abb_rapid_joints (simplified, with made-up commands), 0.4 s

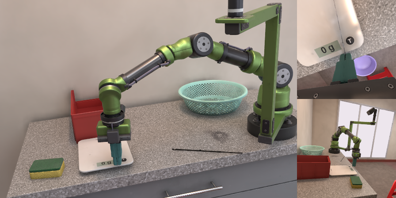R joints -46 61 17 52 -39 82 -86, 344 469 43, 1 0 -100, -84 -55 -1, 1. Camera -221 1122 540, 52 -78 -34, -84 -53 -7
MoveAbsJ [-46.5,60.6,17.0,51.8,-39.4,81.8,-85.7], v10, fine, tool0;
g_MoveTo 0.7;

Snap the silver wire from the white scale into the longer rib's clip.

MoveAbsJ [-44.8,51.7,15.5,68.1,-34.0,72.7,-65.1], v200, fine, tool0;
g_MoveTo 4.8;
